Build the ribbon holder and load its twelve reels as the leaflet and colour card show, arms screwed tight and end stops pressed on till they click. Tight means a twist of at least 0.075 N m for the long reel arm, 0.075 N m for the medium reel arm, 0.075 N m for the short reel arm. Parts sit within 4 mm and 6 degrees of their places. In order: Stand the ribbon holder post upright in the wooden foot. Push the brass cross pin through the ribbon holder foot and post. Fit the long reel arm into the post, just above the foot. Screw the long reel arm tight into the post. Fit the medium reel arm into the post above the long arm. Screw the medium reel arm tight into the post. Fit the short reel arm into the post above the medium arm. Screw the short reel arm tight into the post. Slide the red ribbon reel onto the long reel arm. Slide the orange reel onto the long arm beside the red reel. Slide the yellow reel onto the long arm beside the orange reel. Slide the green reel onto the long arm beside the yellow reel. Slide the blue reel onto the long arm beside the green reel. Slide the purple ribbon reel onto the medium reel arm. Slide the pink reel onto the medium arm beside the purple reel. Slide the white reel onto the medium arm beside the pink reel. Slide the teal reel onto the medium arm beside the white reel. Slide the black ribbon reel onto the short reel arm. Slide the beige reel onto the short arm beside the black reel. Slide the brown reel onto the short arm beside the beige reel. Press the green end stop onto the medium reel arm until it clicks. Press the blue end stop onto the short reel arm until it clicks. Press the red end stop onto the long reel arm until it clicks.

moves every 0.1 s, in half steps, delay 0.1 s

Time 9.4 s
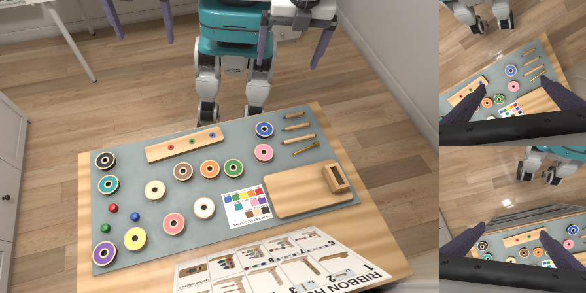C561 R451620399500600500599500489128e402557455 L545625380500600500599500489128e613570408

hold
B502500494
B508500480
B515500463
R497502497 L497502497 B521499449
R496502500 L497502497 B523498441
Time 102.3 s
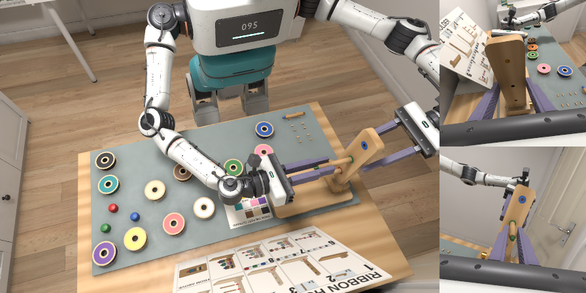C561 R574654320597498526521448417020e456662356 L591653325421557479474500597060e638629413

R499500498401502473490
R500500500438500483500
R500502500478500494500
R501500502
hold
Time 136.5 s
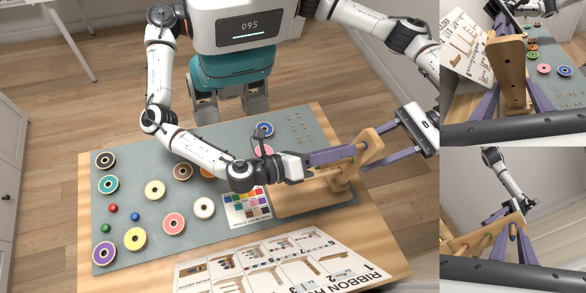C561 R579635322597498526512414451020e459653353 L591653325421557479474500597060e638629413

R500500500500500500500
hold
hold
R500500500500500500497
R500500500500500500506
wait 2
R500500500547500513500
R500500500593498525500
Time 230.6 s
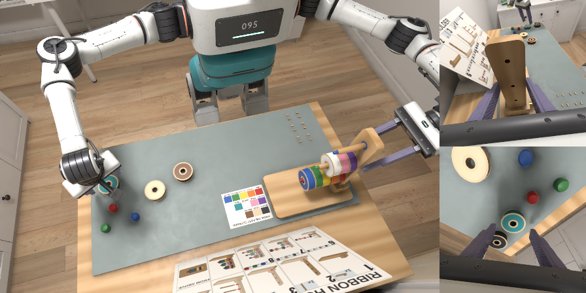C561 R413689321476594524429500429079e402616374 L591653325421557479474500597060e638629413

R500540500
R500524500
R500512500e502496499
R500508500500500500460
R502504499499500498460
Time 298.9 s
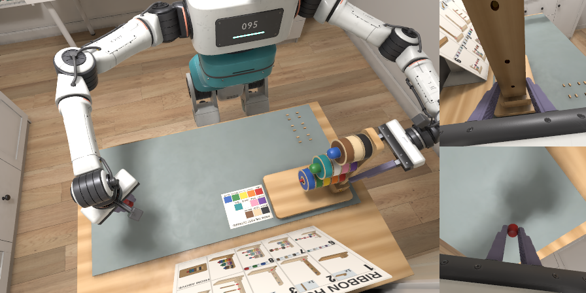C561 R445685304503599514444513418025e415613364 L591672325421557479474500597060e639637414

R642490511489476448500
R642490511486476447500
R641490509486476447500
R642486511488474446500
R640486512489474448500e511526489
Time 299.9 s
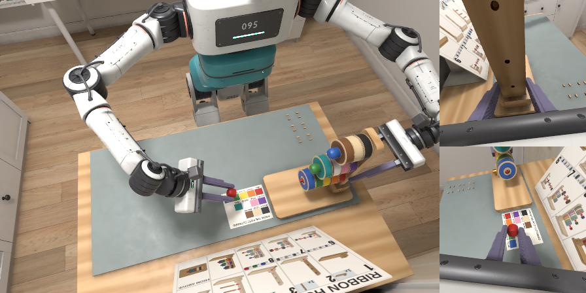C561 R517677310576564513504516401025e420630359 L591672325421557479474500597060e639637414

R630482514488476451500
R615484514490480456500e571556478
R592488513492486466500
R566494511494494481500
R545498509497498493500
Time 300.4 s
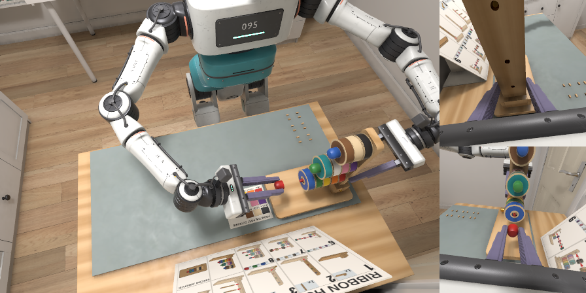C561 R547673314591534525526501403025e437643353 L591672325421557479474500597060e639637414

R525498507
hold
hold
hold
R501500502
R505502502
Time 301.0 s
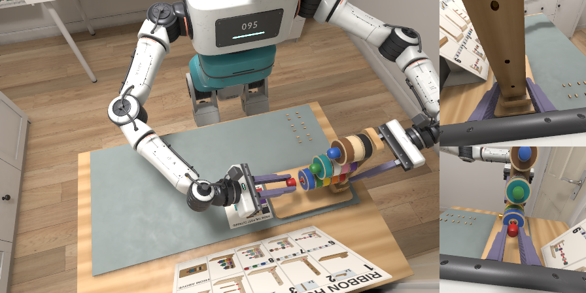C561 R552673315591532525526500403025e439643353 L591672325421557479474500597060e639637414

R509502501
R510500502
R510500502
R510500502
R508500503
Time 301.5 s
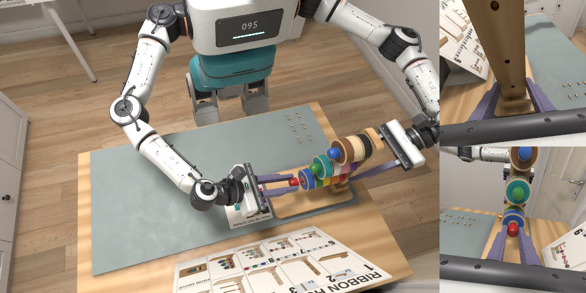C561 R554673315591532525526500403025e441644352 L591672325421557479474500597060e639637414

R508500503
R510500502
R510500502
R510498502 L499496498
R511498504 L497496499
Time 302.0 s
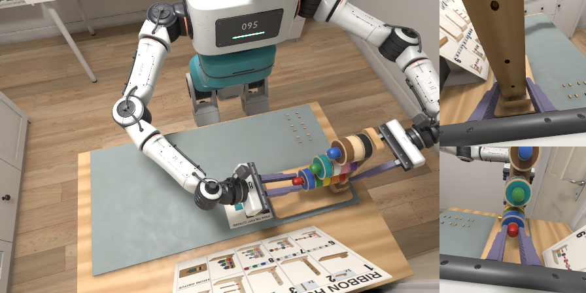C561 R557673316591532525526500403025e443644352 L591672325421557479474500597060e639637414

R511500504
R510500502 L493498499
R510498502 L490498498
R512498503501500497500 L488498497
R513498505 L485498496
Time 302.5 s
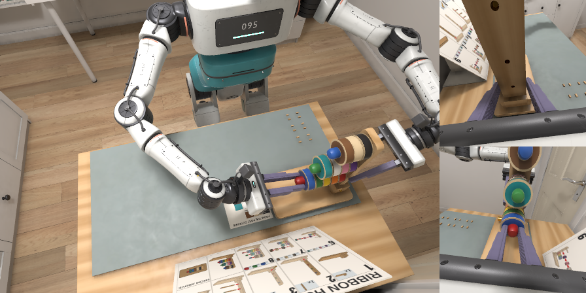C561 R558673316591533525526500403025e443644352 L591672325421558479474500597060e638637414

hold
R509498505 L488498497
R505498502 L490498498
R501498502 L496498500
R498498501 L500498500
R496500500500500500500 L503496501
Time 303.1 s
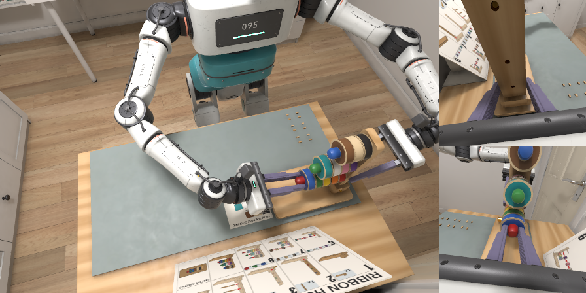C561 R559673316592532524526500403025e443644352 L591672325421558479474500597060e639637414

R493500499
L505496502
R490500498
hold
hold
R493500499 L503496501
R495500498500500500515 L500496500
R497500499
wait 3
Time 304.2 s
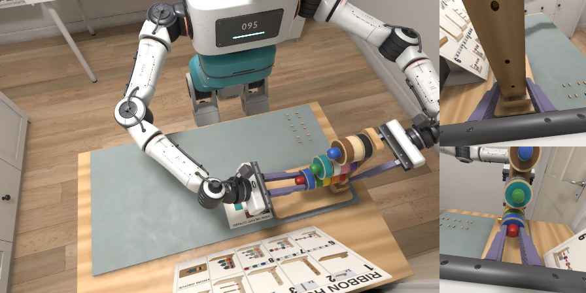C561 R558673316592532525526500403040e443644352 L591672325421558479474500597060e639637414

hold
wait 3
R478496494 L500496500500500500514
R453492487
R429488482
R420486480e455484511
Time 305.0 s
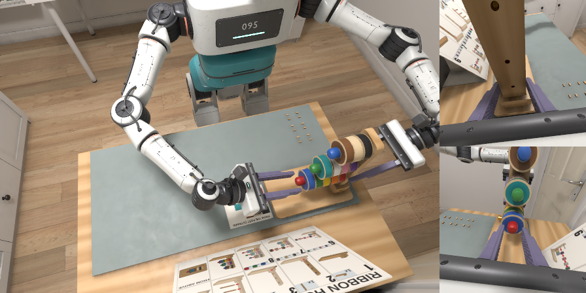C561 R552672314592532524526500403040e437644353 L591672325421558479474500597061e638637414

R429488482 L501504502
R451492486 L503504503
R477498492 L518492506
R495500498 L535474511
R501500502 L554462514
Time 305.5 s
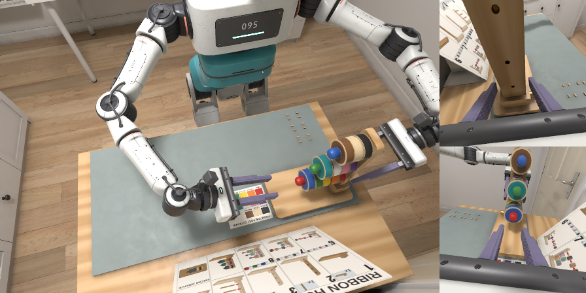C561 R538670311592531524526500403040e432642355 L593670326421557479474500597074e639636415

L562458517
L552462515
L538472512
L520486507
hold
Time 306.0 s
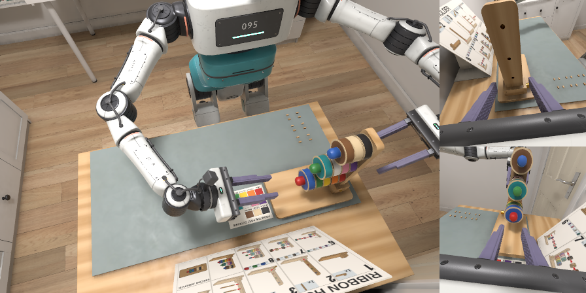C561 R538670311592532525526500403040e432642355 L607661329421557478474500597074e640632416

hold
L499500498
hold
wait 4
L500502500
hold
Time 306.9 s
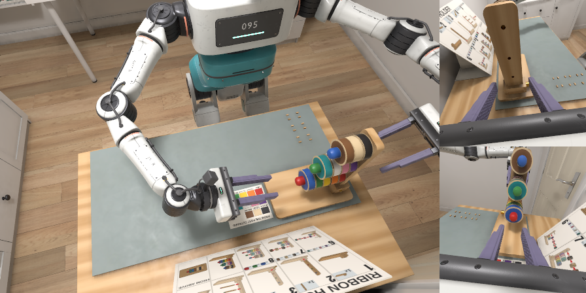C561 R538670311592532525526500403040e432642355 L607661329421558479474500597074e640632415

hold
hold
hold
hold
hold
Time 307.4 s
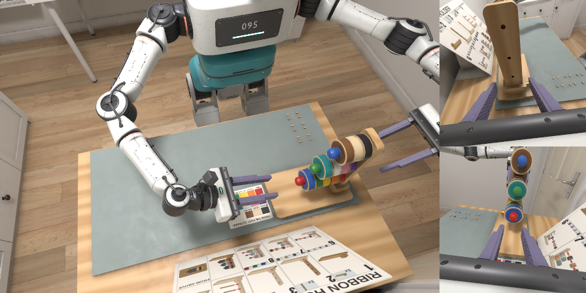C561 R538670311592532525526500403040e432642355 L607661329421557479474500597074e640632415

hold
hold
hold
hold
hold
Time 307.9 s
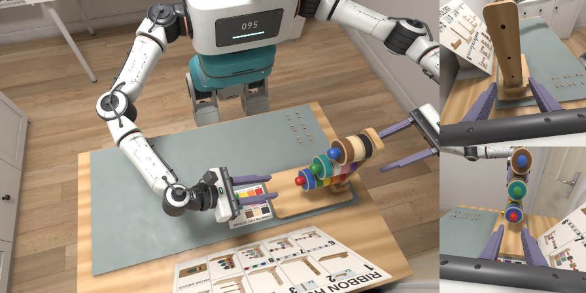C561 R538670311592532525526500403040e432642355 L607661329421557479474500597074e640632415

done
